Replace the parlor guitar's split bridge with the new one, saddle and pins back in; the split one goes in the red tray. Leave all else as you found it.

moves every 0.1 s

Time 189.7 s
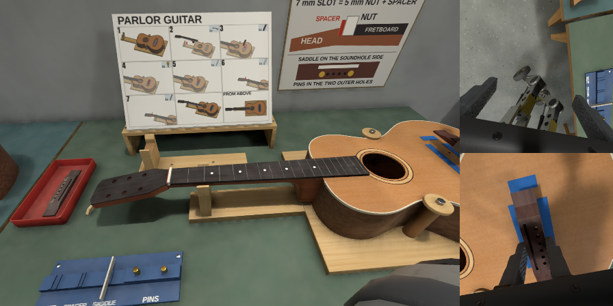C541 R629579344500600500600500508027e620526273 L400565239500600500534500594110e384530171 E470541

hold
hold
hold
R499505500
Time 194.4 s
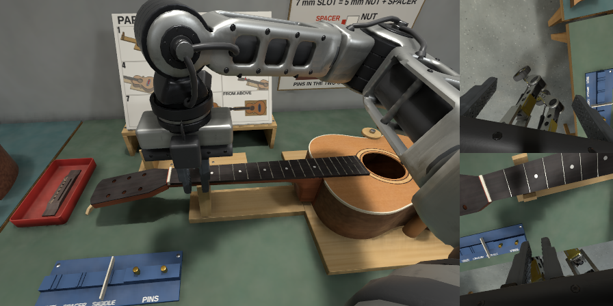C541 R484568308501600500600499508016e549526334 L400564239500600500534500594110e384530171 E470541

R441502475
R442506475
R445516477
R451531481
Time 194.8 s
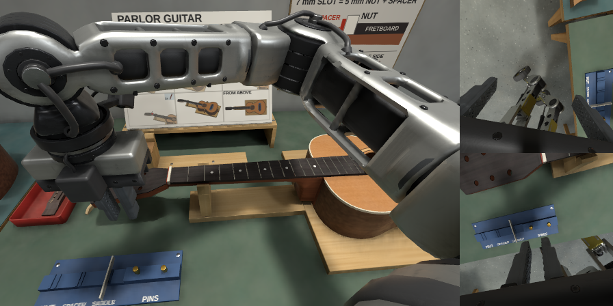C541 R459571297501600500600499508016e522526330 L400564239500600500534500594110e384529171 E470541

R460544487
R470551492
R480551495
R488546498
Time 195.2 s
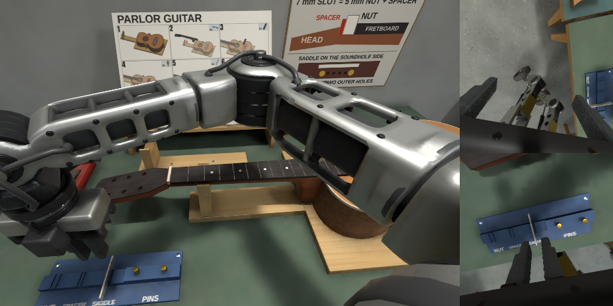C541 R445591292501600500600499508016e509536324 L400564239500600500534500594110e384529171 E470541

R495536500
R499526501
R500516501
hold
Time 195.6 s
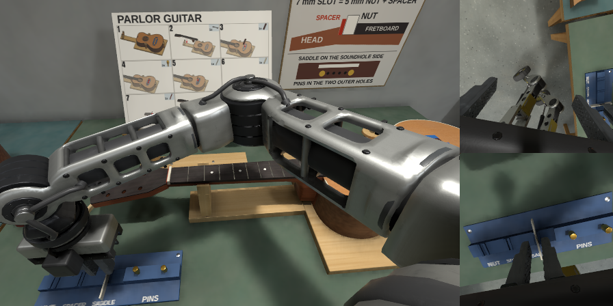C541 R444604292501600500600499508016e508542323 L400564239500600500534500594110e384530171 E470541

R500501501
hold
hold
R500506499
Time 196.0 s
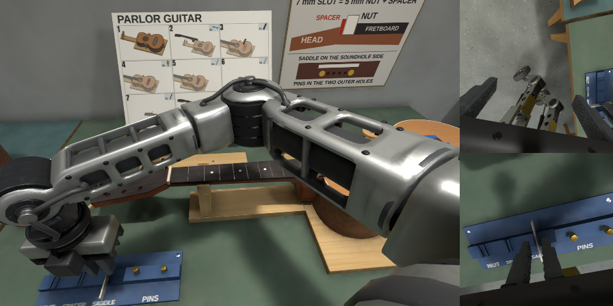C541 R444604292500600500600500508016e509542323 L400564239500600500534500594110e384530171 E470541

R500512498
R500512497
R501509498
R501505499
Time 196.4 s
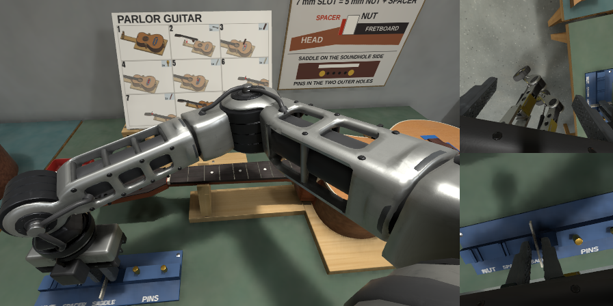C541 R444609291500600500600500508016e508544322 L400564239500600500534500594110e384530171 E470541

hold
hold
R500500500500500501484
hold
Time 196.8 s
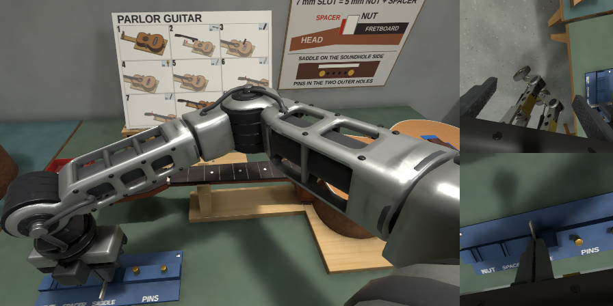C541 R444609291500600500600500508002e509545322 L400564239500600500534500594110e384530171 E470541

hold
hold
R499498500
R499490500
R500481500
